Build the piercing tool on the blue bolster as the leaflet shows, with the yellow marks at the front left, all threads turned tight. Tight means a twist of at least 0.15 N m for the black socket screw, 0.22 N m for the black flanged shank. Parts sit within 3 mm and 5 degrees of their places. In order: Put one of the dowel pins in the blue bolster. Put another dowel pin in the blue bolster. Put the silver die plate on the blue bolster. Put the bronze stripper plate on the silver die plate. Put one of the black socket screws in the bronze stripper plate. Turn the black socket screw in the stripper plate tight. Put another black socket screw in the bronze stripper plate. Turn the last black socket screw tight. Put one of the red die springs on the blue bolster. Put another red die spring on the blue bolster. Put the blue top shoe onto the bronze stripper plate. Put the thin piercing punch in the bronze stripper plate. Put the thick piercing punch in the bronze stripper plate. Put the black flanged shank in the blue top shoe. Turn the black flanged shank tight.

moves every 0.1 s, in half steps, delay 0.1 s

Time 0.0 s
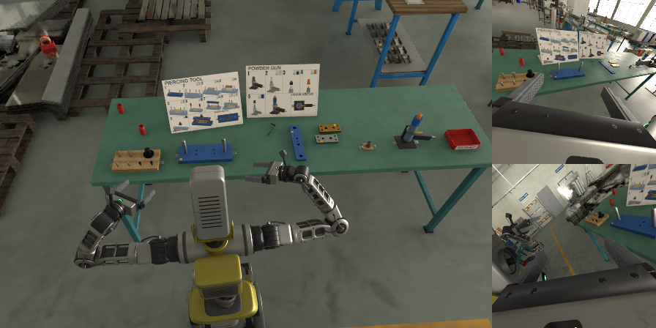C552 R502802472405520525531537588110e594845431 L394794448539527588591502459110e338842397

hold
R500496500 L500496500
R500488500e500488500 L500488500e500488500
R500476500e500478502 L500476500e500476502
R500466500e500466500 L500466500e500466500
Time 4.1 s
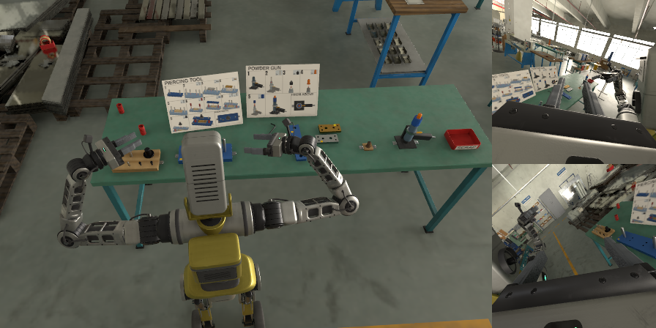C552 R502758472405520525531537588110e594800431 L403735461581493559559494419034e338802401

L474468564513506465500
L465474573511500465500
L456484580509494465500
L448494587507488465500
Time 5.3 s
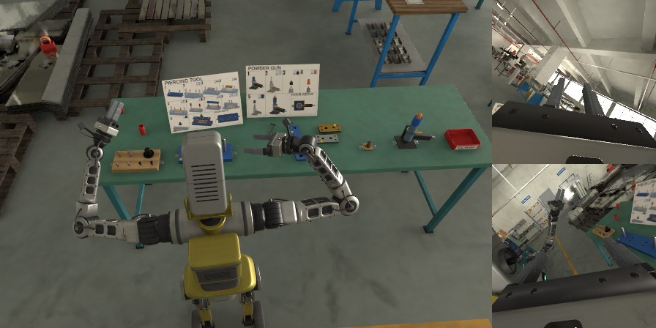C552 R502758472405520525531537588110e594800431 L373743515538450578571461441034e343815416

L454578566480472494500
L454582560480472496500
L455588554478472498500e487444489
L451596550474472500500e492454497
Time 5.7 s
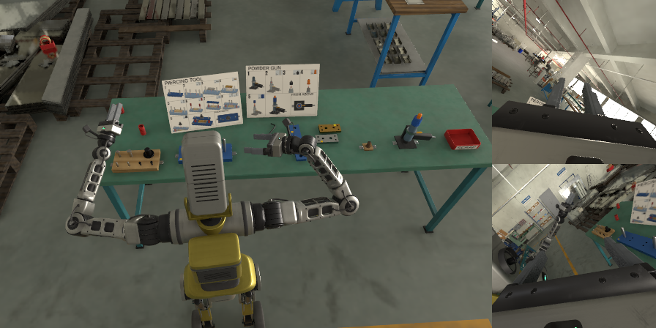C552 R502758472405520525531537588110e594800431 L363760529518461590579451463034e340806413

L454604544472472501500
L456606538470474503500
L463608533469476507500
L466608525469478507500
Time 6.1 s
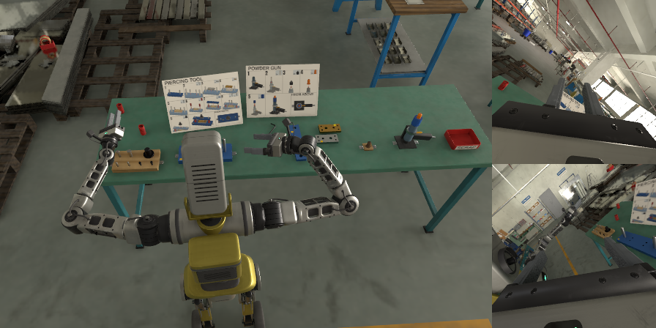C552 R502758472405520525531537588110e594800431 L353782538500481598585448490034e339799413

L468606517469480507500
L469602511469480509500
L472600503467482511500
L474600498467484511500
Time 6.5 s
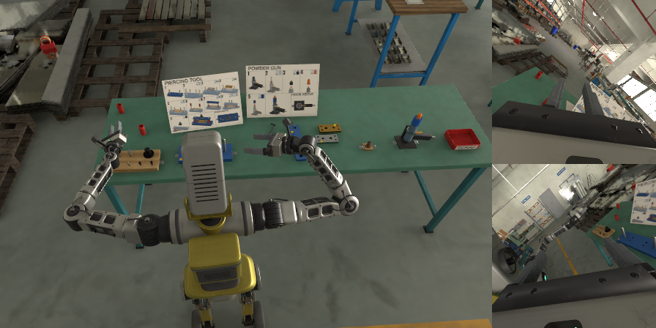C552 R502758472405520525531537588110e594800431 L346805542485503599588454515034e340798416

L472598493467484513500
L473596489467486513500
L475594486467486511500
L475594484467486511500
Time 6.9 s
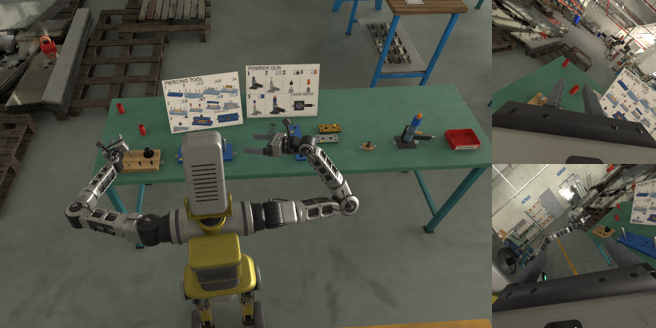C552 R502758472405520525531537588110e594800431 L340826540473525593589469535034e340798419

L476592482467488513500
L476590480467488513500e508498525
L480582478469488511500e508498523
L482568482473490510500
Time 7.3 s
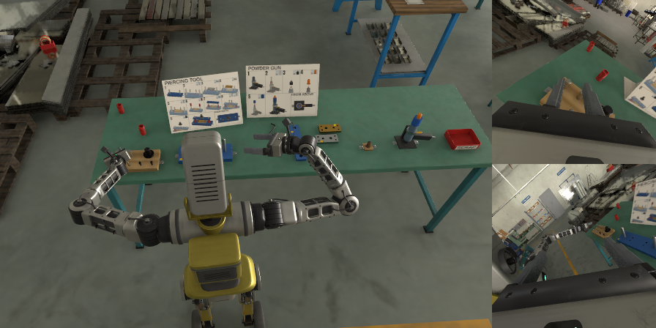C552 R502758472405520525531537588110e594800431 L335846536461544581587488549034e342799424

L483564490479494508500
L484560499485496505500
L487546505492496503500
L493528507
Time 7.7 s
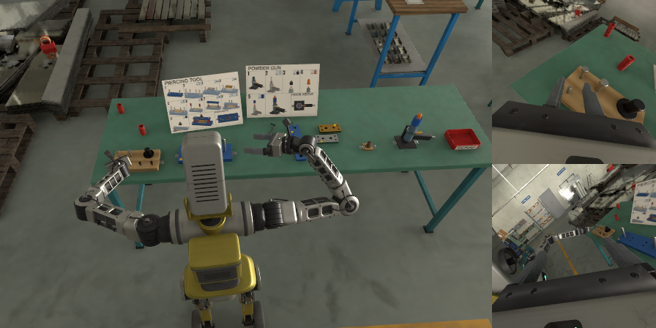C552 R502758472405520525531537588110e594800431 L331859534455552572585499553034e344801429

L498514504
L498504502
hold
hold
L495514506
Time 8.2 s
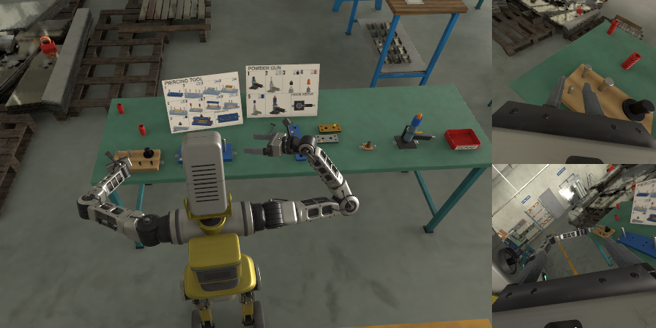C552 R502758472405520525531537588110e594800431 L330862535454552572584500554034e345803431

L489530511500500500490
L489540515
L488540517
L491534513
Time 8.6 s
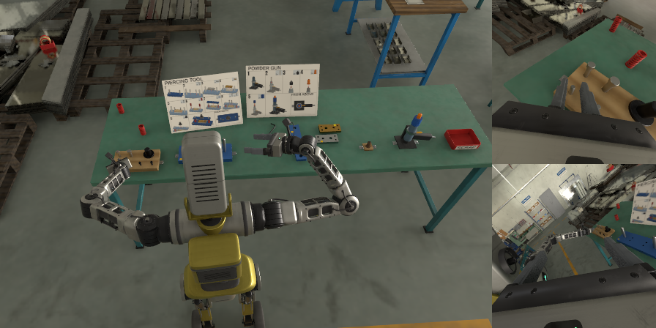C552 R502758472405520525531537588110e594800431 L328867537454553572584500554024e347806434

L493522509
L498510504
L500502502
hold
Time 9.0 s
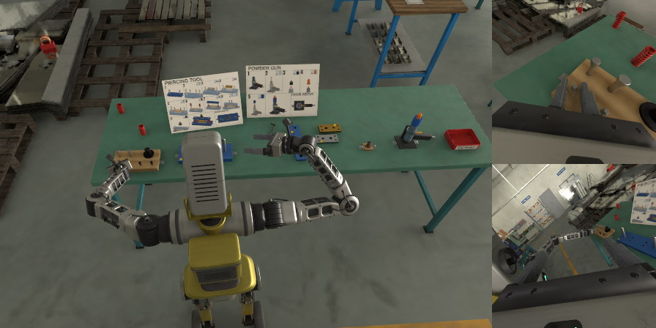C552 R502758472405520525531537588110e594800431 L327873539454553572584500554024e350809437

L500500500498500498476
hold
L498500500500500500500
hold
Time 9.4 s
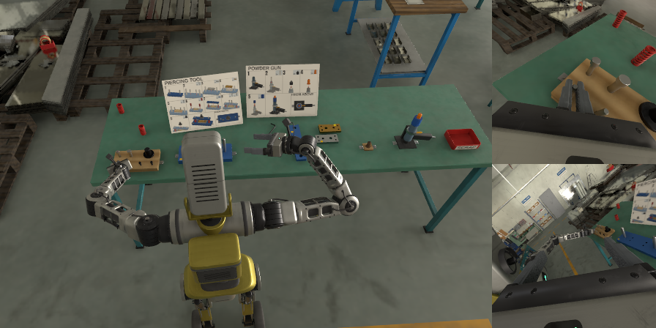C552 R502758472405520525531537588110e594800431 L327873539455553571584500554008e350808437

L500500500
hold
hold
L500482500
L500460500
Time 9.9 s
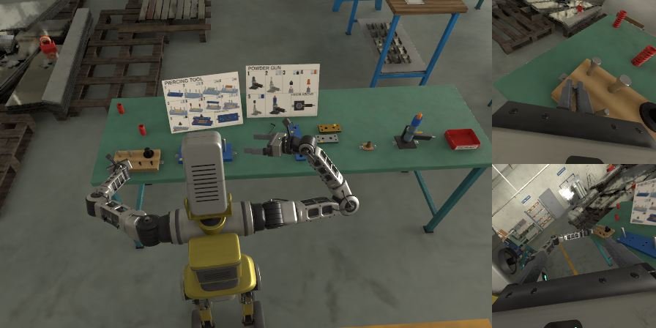C552 R502758472405520525531537588110e594800431 L327873539455553571584500554008e350809437

L500438500
L504422500500502500500
L510406503500506500500
L516396505500510500500
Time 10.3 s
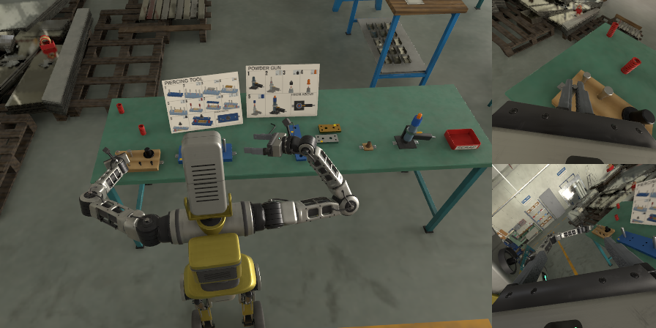C552 R502758472405520525531537588110e594800431 L327858539455553572585500553008e347802434

R500500500 L520392506500512500500
L524392506500512500500
L535402511500512500500e497460492
L547416514500510500500e502464500
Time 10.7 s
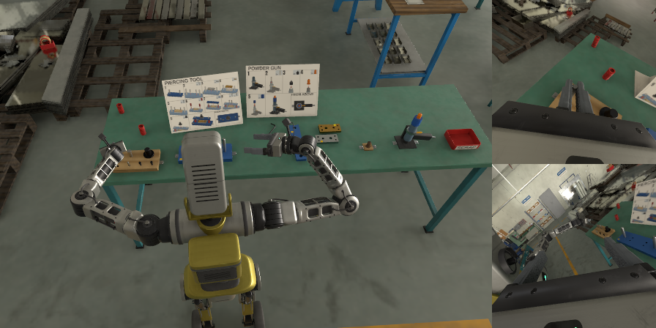C552 R502758472405520525531537588110e594800431 L332835541462553576589500545008e344793429

L565444518500510500500
L578472521500510500500
L594488525500510500500
L604496528500508500500
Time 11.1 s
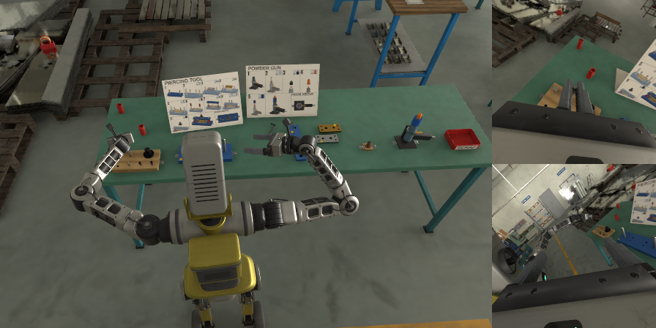C552 R502758472405520525531537588110e594800431 L347824545467553578592500539008e345788432

L610500528500508500500
L610500528500510500500
L610500528500510500500e539492554
L608500528500510500500e543492554
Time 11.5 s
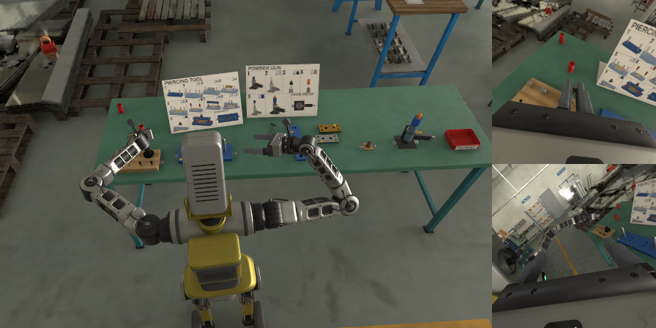C552 R502758472405520525531537588110e594800431 L371824551473553580595500532008e351788442

L608500528500510500500e547494553
L608502528500508500500
L610500526500508500500
L610498526500510500500
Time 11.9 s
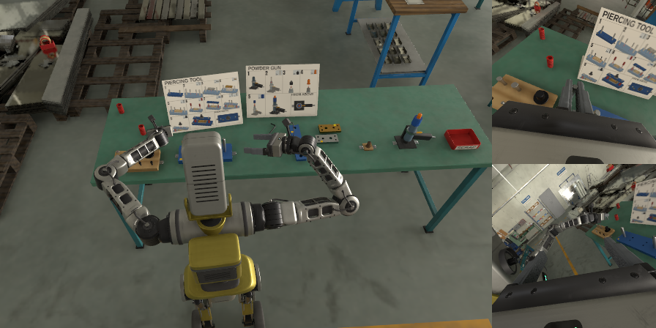C552 R502758472405520525531537588110e594800430 L395824557478553582597500526008e362787454

L604502526500510500500
L598508525500510500500
L584526522500510498500
L569548517502510498500
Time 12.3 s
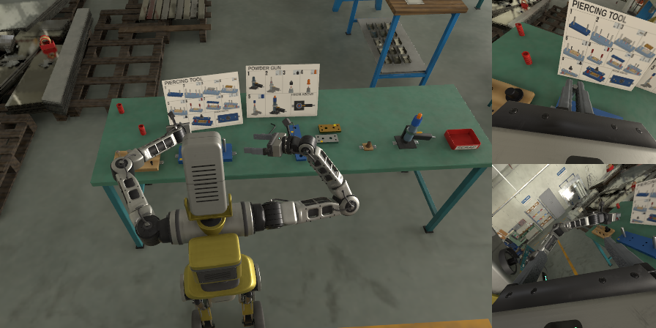C552 R502758472405520525531537588110e594800430 L417825563484554583598500519008e375787464

L551576513502512500500
L537596510500514500500
L528606507500514500500
L522604504500512500500e520550502
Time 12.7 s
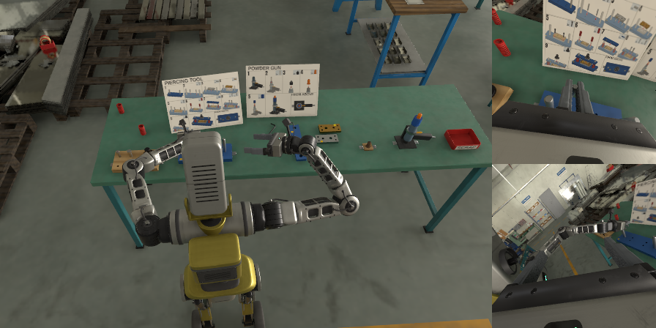C552 R502758472405520525531537588110e594800431 L427843565492553584600500510008e383796468

L514590501500508500500
L508572501
L504552500500502500500
L502530500
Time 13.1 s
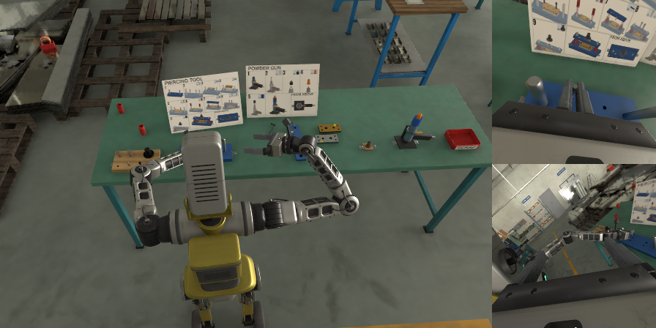C552 R502758472405520525531537588110e594800431 L430861566496553584600500505008e388806468

L498514500
L500504498
hold
hold
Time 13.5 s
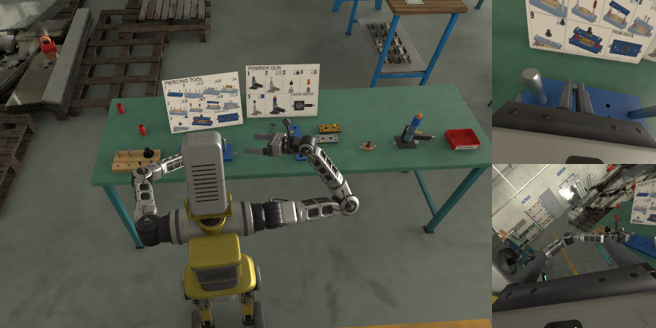C552 R502758472405520525531537588110e594800431 L430864566496553584600500504008e389809468

L500508502
L498516504
L500520502502500500500
L500516500
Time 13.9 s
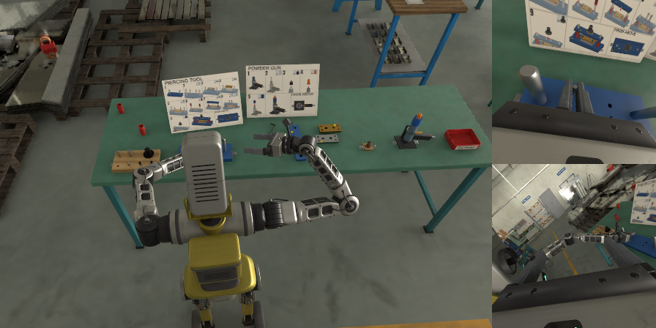C552 R502758472405520525531537588110e594800431 L430866566496553585600500504008e389810468

L500512500
L500508500
L500504500
hold
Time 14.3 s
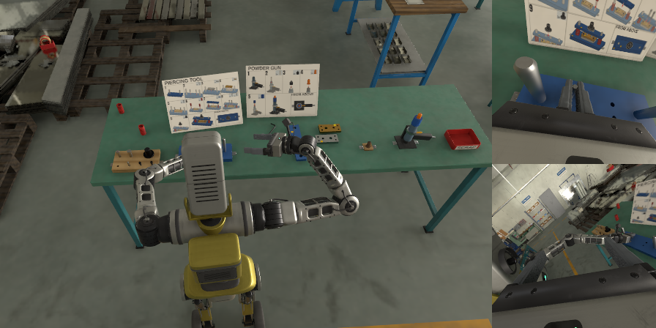C552 R502758472405520525531537588110e594800431 L430869566496553585600500504008e390812468

hold
hold
L500508502
L500514502
L500516502
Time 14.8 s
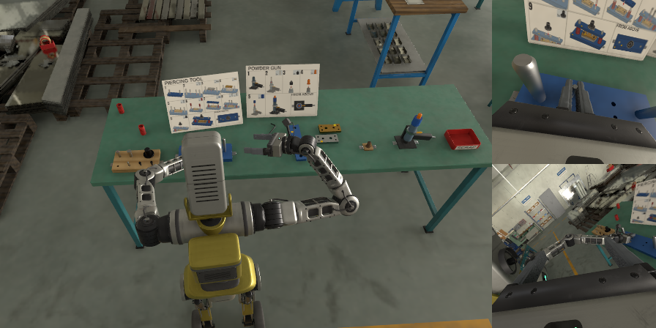C552 R502758472405520525531537588110e594800431 L430870566496553585600500504008e391812467

L498512502
hold
hold
L500502502500500500515
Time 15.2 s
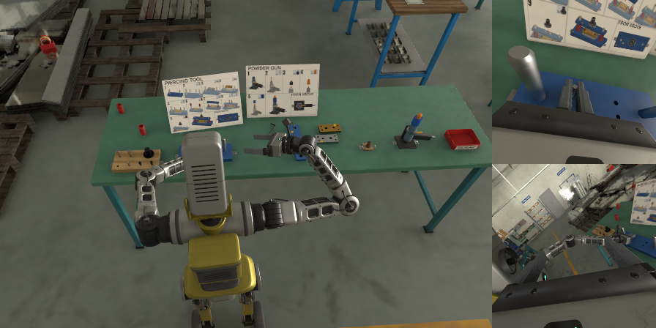C552 R502758472405520525531537588110e594800431 L430872566497553585600500504008e391814467

L500500502
hold
hold
hold
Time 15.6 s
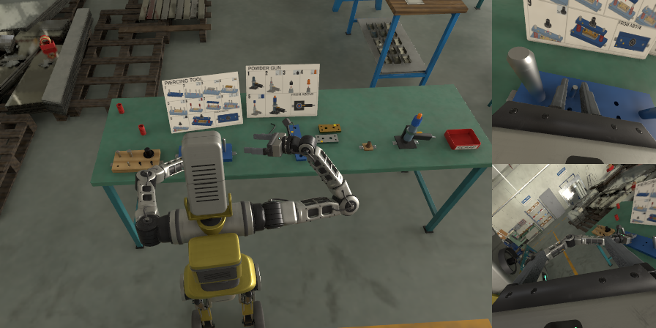C552 R502758472405520525531537588110e594800431 L430871566497553585600500504023e391814467

hold
L501484490
L500466482
L498448474
L499442468
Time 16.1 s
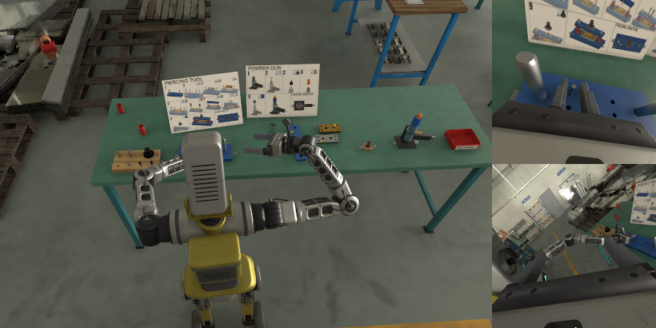C552 R502758472405520525531537588110e594800431 L430868564497553585600500504023e388812467

L495452467500498500500
L485468466
L470478455500496500500
L453482439498494500510
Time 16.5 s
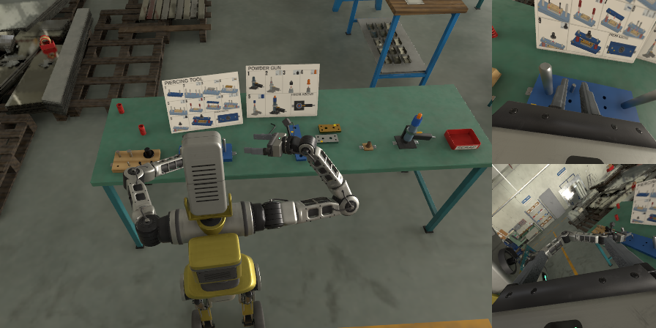C552 R502758472405520525531537588110e594800431 L429858557496553585600500505023e380806465

L442482428498494500500e431480459
L435480424500494500500e428478451
L429482423500492500500
L422486428500490500500
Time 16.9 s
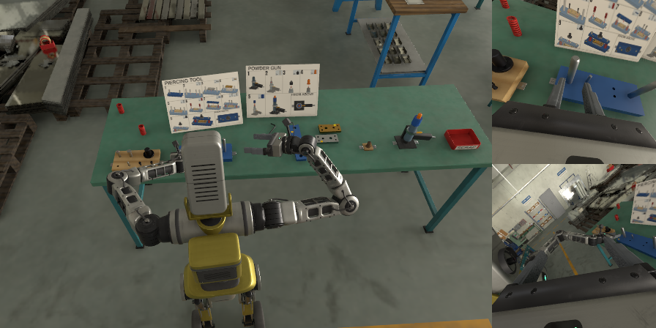C552 R502758472405520525531537588110e594800431 L417853542492553584600500509033e365802456

L415488438500490500500
L409492445500492500500
L401494459500492502500
L398500470498490500500
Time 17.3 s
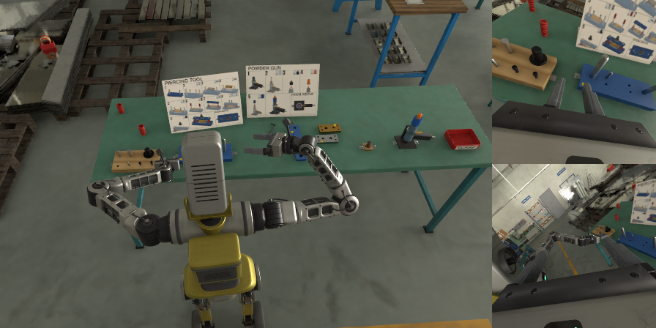C552 R502758472405520525531537588110e594800431 L399851528487553584599499516033e351799441

L397504486498490500500
L394508498500492500500
L395512510500492500500
L396516518500492500500e492492479
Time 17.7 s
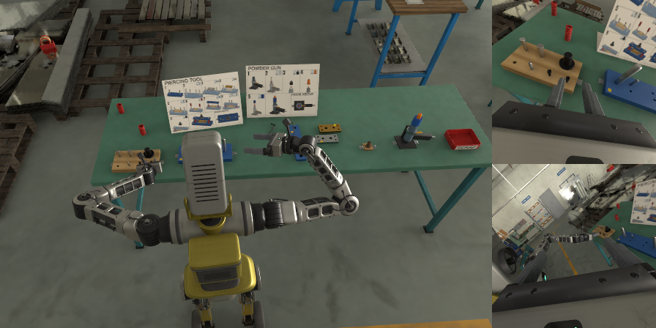C552 R502758472405520525531537588110e594800431 L377851524481553582597500522033e343798427

L401516525500492500500
L407516525500492500500
L424514521500494500500
L442512521500496500500
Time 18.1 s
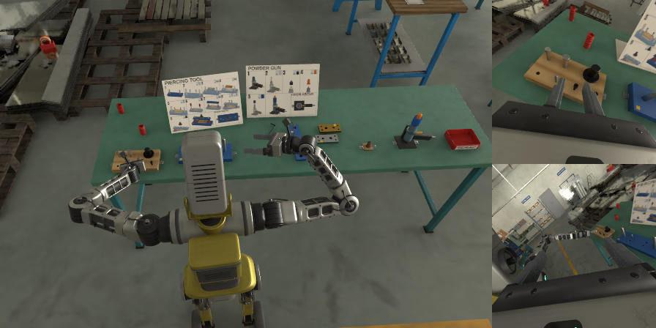C552 R502758472405520525531537588110e594800431 L355855529477554581596500528033e342797424

L460520520
L472530519500498502500
L484530517
L493520511
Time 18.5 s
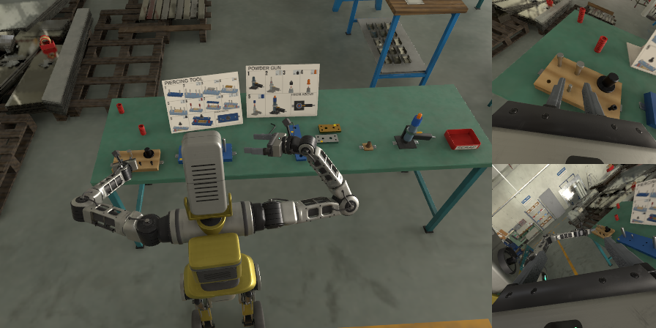C552 R502758472405520525531537588110e594800431 L345859534475554581595500530033e343799426

L497510506
hold
L500500500
hold
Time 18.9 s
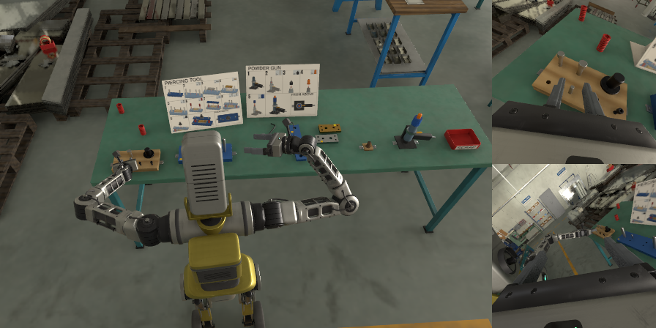C552 R502758472405520525531537588110e594800431 L344862535474553581595500530033e344800428

L500502500
L497516506498500498500
L495530514498500498491
L494538518
L496538520
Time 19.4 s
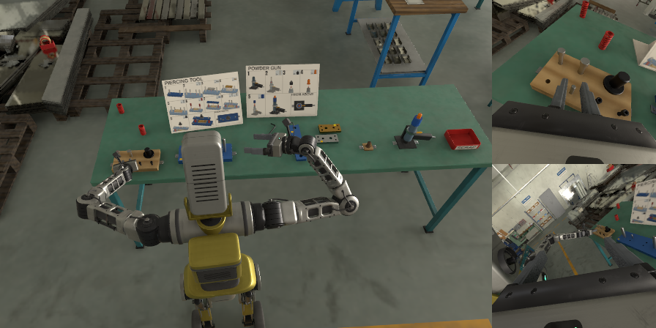C552 R502758472405520525531537588110e594800431 L343867537475554580595500530024e345802430

L497532516
L497524510
L498512504
hold
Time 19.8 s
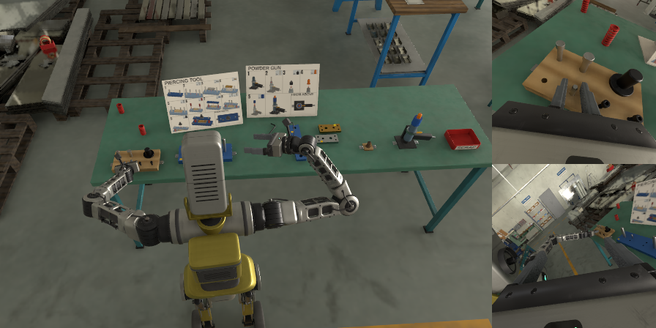C552 R502758472405520525531537588110e594800431 L342873540475554580595500530024e348806435

hold
L500500500500500500475
hold
hold
hold
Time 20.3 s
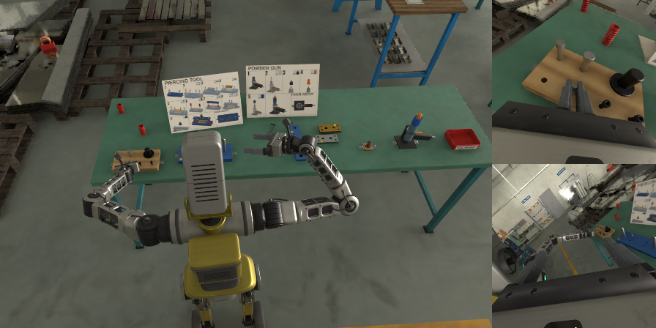C552 R502758472405520525531537588110e594800431 L342873540475554580595500530008e348806435

hold
hold
L500482502
L500462502
L502448500
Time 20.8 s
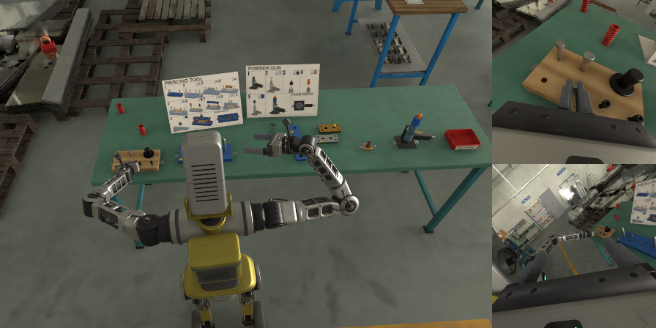C552 R502758472405520525531537588110e594800431 L342872540475554580595500530008e348805435

L504444498
L513456495500502500500
L527470490
L552480485500506500500
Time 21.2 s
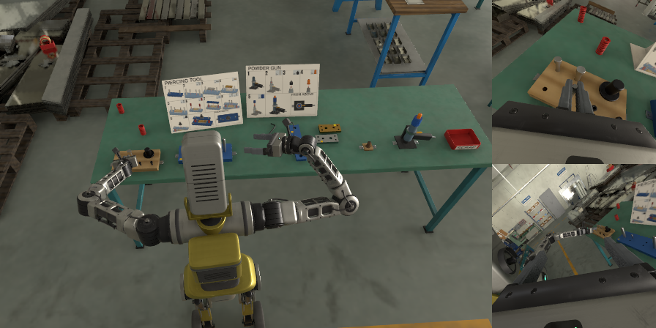C552 R502758472405520525531537588110e594800431 L344861540475554580595500530008e346799432

L576482481500510500500
L591482476500510500500
L601482475500512500500
L604484480500514500500e505490513
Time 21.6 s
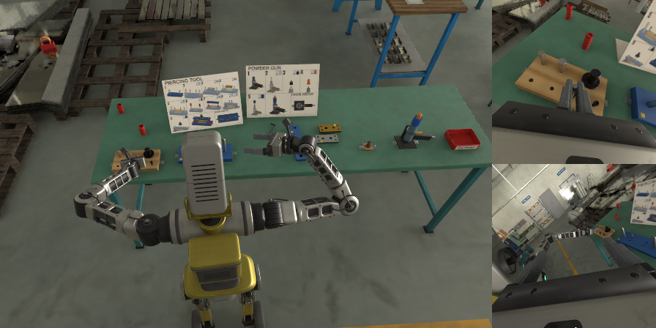C552 R502758472405520525531537588110e594800431 L359857536480554582597500524008e344798430

L606484484500514500500
L608484488500512500500
L607486494500514500500
L608490502500514500500
